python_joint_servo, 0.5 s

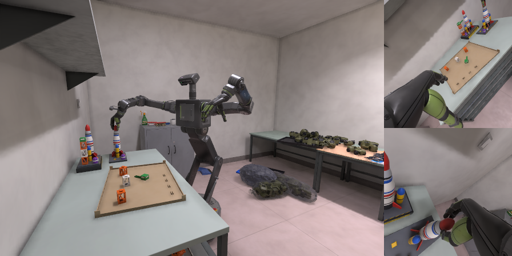R joints 108 47 -110 86 69 -101 116, 543 -381 243, 1 0 -100, 16 -99 0, 27, tips 14 25 124, 24 68 125, 6 68 126, -10 42 56, -22 42 51. L joints 105 80 -76 73 111 -90 -41, 442 501 364, 1 -1 -100, -76 65 -1, 96, tips 15 12 123, 21 -106 124, 4 -106 125, -13 -107 122, -28 -104 102. Torso joints 443. Base. Camera 1214 1002 459, -75 -64 -15, -65 76 0
right.servo_j([1.879, 0.822, -1.917, 1.504, 1.206, -1.761, 2.022])
right.gripper.move(0.027)
right.move_thumb(0.014, 0.025, 0.124)
right.move_index(0.024, 0.068, 0.125)
right.move_middle(0.006, 0.068, 0.126)
right.move_ring(-0.010, 0.042, 0.056)
right.move_little(-0.022, 0.042, 0.051)
left.servo_j([1.828, 1.390, -1.332, 1.281, 1.939, -1.574, -0.713])
left.gripper.move(0.096)
left.move_thumb(0.015, 0.012, 0.123)
left.move_index(0.021, -0.106, 0.124)
left.move_middle(0.004, -0.106, 0.125)
left.move_ring(-0.013, -0.107, 0.122)
left.move_little(-0.028, -0.104, 0.102)
torso.move(0.443)
base.move(0.000, 0.000, 0.000)

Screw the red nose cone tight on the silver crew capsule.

right.servo_j([1.886, 1.143, -1.854, 1.752, 1.125, -1.229, 1.125])
right.gripper.move(0.037)
right.move_thumb(0.015, 0.021, 0.124)
right.move_index(0.024, 0.072, 0.125)
right.move_middle(0.006, 0.072, 0.126)
right.move_ring(-0.010, 0.041, 0.064)
right.move_little(-0.021, 0.039, 0.057)
left.servo_j([1.827, 1.389, -1.332, 1.280, 1.939, -1.574, -0.714])
